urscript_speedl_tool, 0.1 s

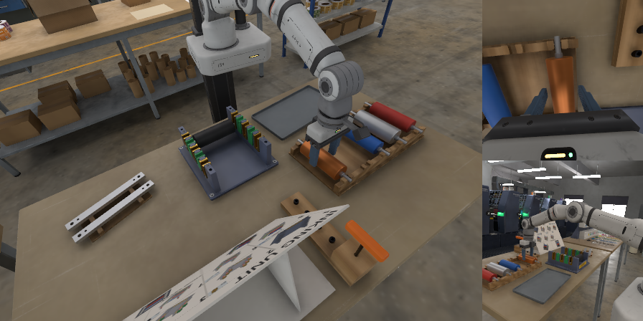R 179 500 463, -1 100 0, -84 -1 -54, 61. Base. Camera 552, -7 73 68, 100 9 0

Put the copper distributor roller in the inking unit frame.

speedl(in_tool([-0.002, 0.000, 0.031, 0.00, 0.00, 0.00]), a=5)
rq_move(113)
set_base([0.000, 0.000, 0.00])
